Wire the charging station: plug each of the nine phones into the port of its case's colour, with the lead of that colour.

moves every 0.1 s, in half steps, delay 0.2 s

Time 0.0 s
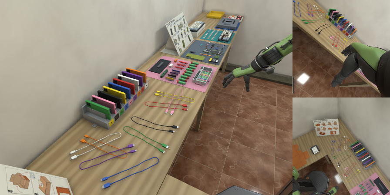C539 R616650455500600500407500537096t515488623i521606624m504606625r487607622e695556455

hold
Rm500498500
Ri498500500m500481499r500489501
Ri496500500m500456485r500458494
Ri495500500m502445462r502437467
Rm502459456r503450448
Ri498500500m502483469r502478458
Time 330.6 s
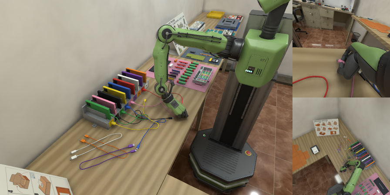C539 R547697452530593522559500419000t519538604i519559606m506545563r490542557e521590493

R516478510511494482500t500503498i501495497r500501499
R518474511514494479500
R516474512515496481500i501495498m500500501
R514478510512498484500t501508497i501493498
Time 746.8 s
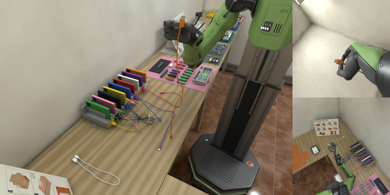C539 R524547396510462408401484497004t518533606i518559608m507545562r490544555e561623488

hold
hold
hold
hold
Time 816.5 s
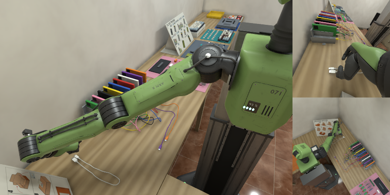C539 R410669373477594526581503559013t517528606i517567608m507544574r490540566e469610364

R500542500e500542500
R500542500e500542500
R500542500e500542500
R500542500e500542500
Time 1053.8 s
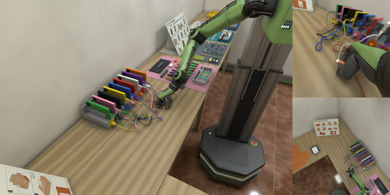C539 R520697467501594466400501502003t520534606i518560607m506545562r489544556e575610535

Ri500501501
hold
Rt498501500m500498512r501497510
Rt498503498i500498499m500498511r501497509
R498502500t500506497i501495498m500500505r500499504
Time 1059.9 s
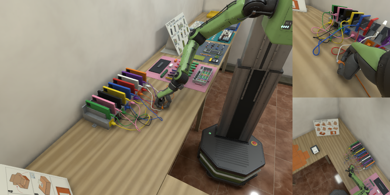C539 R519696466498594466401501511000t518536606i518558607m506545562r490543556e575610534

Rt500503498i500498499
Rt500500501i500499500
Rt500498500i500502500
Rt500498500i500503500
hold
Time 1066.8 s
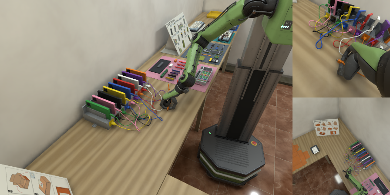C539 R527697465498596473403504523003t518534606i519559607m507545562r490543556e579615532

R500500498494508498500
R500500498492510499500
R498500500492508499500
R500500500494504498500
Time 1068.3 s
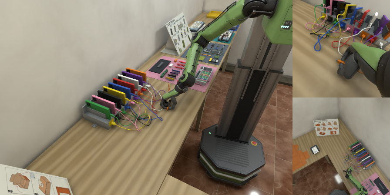C539 R527697464497594467405507529000t518537607i518557608m507544574r490540566e579615533

Rt502514490i503488491
Rt501509494i501492495m500500497r500500497
R500498498t501505497i501496498m500500497r500500497
R500496498t500505497m500500497
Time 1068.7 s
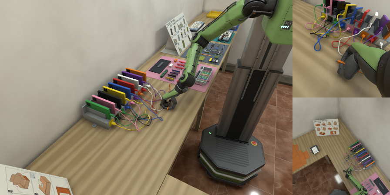C539 R527697464497594467405507529000t518537606i519556607m507544571r490540563e579615533

R500494500m500500497r500500497
R500490500498500500500t500507497i501495498m500500497r500501497
R502482500498502502500
R504466498498504502500m500500497r500501498
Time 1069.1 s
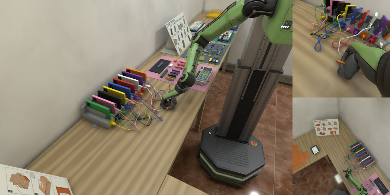C539 R527696464496594467405506529000t518537606i519556607m507544567r490540559e579614533

R506454496498508504500
R505456492494518504500
R505464490492528503500i501494497m500501498r500501499
R503472490490532501500
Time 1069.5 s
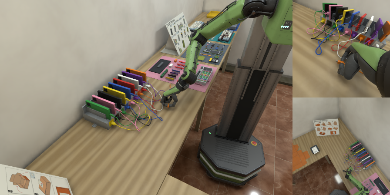C539 R527689464493594466406505533000t517537606i519556607m507544564r490541557e576611535

R503474490490534501500
R501476490492534501500
R501476492492534501500
R502478494492534503500
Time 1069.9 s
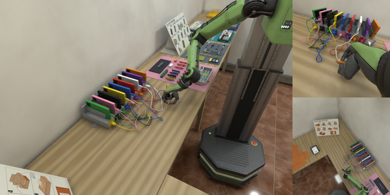C539 R527683462483591462416507554000t517537606i519556607m507545563r490542556e576613532

R500480494492534503500
R498482494492534503500
R498482494492534503500
R498484494494534502500
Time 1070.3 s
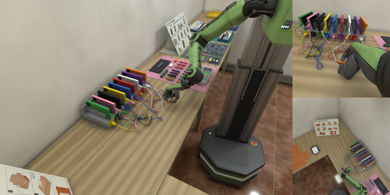C539 R527678460471588462434510574000t517537606i519556607m507545563r490542556e577616528

R497484492494534502500
R499486490494534500500
R499488490494534500500
R499488490496532500500t502506497r500501499
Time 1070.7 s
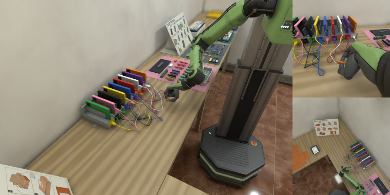C539 R526675459462586467453513587000t517537606i519556607m507545563r490542556e578620522

R501488492496530500500
R503490492496524500500
R504492494498518500500
R502494496500510500500
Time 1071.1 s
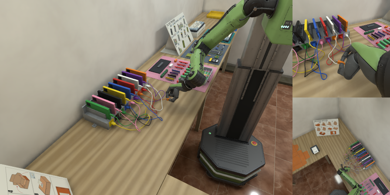C539 R526673457455585472471516594000t517537606i519556607m507545563r490543556e578623514

R500498498500504500500
R500500500
hold
hold
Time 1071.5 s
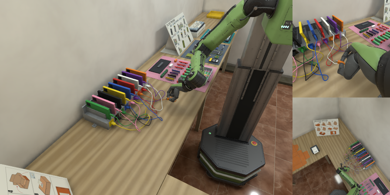C539 R526672457454585474477516596000t518537606i519556607m507545563r490543556e578623512

hold
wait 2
B501500496
B502500485
B505500469
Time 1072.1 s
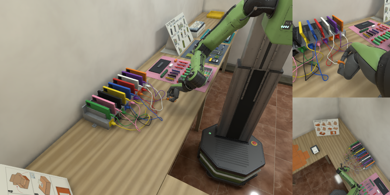C539 R526672457454585475477516596000t518537606i519556607m507545563r490543556e578623513

B507500453
R500500502 B509500440
R500500502500502500500 B510499431
R500500502 B511499426
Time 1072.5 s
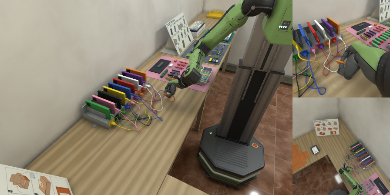C539 R521672472451585480489516598000t518537606i519556607m507545563r490543556e580623521

B511499426
B511499430
B510499438
B508500448
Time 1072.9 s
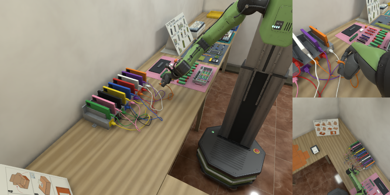C539 R518672501448585491511516598000t518537606i519556607m507545563r490543556e585623536

B506500462
B503500478
R501498497
hold
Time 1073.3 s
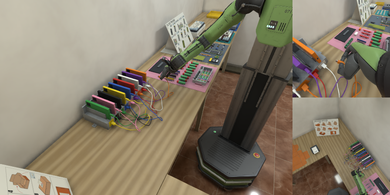C539 R518672516447585498522516596000t518537606i519556607m507545563r490543556e589623543

Rt502506498i501493496
hold
hold
hold
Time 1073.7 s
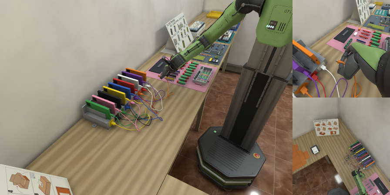C539 R518672516447585498522517596000t519537606i520555607m507545563r490543556e589623543

hold
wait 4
R484504500501506495500
R466510501505512488500
R455512498504514484500
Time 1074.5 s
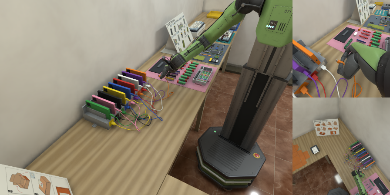C539 R517672516448586499524516596000t519537607i520555607m507545563r490543556e588623542

R455512498505516481500
R460508495504516479500
R464504493502514480500
R466504494501512481500
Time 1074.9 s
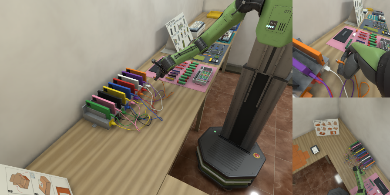C539 R509675516460592507536508593000t519537607i520555607m507545563r490543556e579623529

R472504495499510482500
R477502497498508485500
R481502499498504489500
R481500504497504495500
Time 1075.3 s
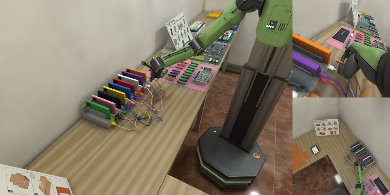C539 R503676515473596509544504590000t519537607i520555607m507545563r490543556e570620519

R483500507
hold
hold
hold
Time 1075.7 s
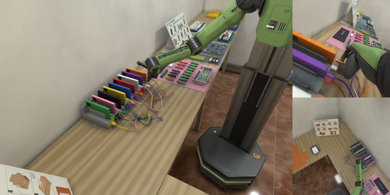C539 R500676516476597508545503589000t519537607i520555607m507545563r490543556e567617516

hold
R500500500
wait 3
R497498499499502498500
R496498500500504496500
R494500501500506496500
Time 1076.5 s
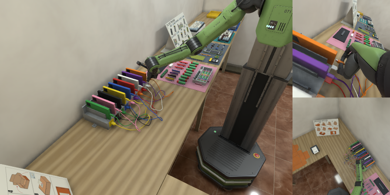C539 R500676516476597508545504589000t519537607i520555607m507545563r490543556e567617516

R495502503
R497500502501502502500
R498498504501502502500
R497498502
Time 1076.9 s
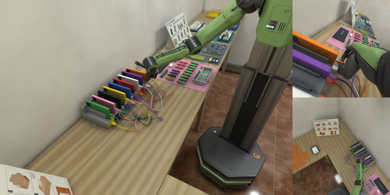C539 R499676516478597508548503588000t519537607i520555607m507545563r490543556e565615514

R497500502500502500500
Rt501508496i501493496
Rt501510495i501491495
Rt501511494i501490494
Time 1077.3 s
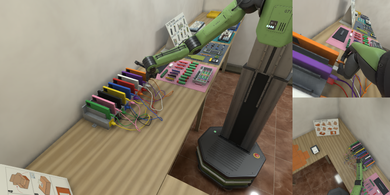C539 R498676517478597509549503587000t518537607i520555607m507545563r490543556e564615514

Rt502513493i502489493
Rt502514492i503487492
Rt502515491i503487491
R498500501
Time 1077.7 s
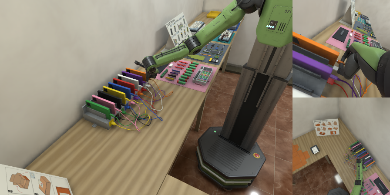C539 R498676517478597509549504587000t518537607i519555607m507545563r490543556e564615514

hold
hold
R499500498
R502500496
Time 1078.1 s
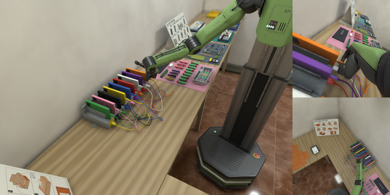C539 R498676517478597509549503587000t518537607i519555607m507545563r490543556e564615514

R505500497500498500500
R505500497t501511494i502491494
Rt500506497i501494497
R502498496
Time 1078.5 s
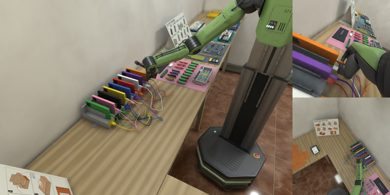C539 R499676517477597509549503587000t518537607i519555607m507545563r490543556e565616514

R499498498
hold
R497498502
R495498503
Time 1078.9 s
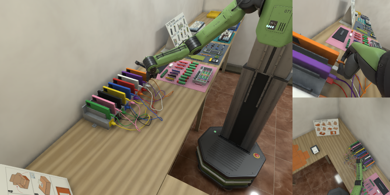C539 R499676516478597509549503587000t518537607i519555607m507545563r490543556e565615514

R495500503500502500500
R497500502
Rt501508496
Rt502509495i502492495
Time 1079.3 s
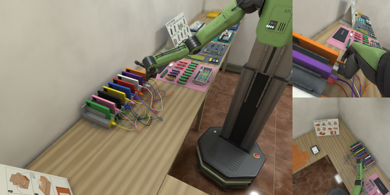C539 R498676517478597509549504587000t518537607i519555607m507545563r490543556e564615514

Rt502511494i502491494
Rt502512493i502489493
Rt502514492i502488492
Rt502515491i502487491
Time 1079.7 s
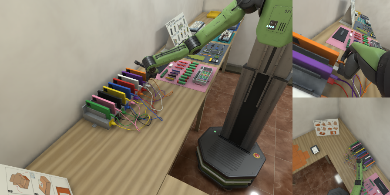C539 R498676517478597509549504587000t518537607i519555607m507545563r490543556e564615514

hold
Rt502511494i502490494
Rt502513493i502489493
R497500502500504500500t502514491i502487492
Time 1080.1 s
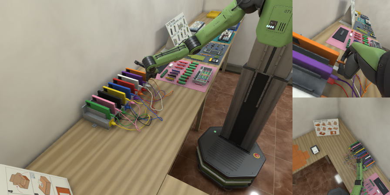C539 R498676517478597509549504587000t518537607i519555607m507545563r490543556e564615514

R496500500500510500500t502515491i502487491
R496500500500510500500t502513492i502488492
R497500502500510500500t503515491i503487492
R497500502500508500500i503487491
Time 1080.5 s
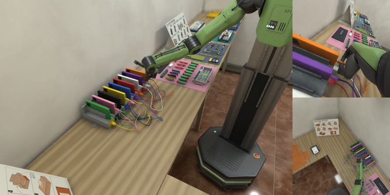C539 R498676517478597510553504585000t517537607i519555607m507545563r490543556e563614512

R495500503500506500500
R497500502500504500500
hold
hold
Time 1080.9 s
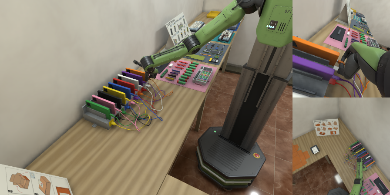C539 R498676517478597511557504582000t517537607i519555607m507545563r490543556e562612511

hold
hold
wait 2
R498502504500496500500
R498502504500492500500
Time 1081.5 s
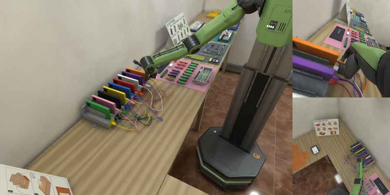C539 R498676517478597511557504582000t518537607i519555607m507545563r490543556e562612511

R498502504500492500500
R498502504500492500500
R496502505499492498500
R496504505499494498500
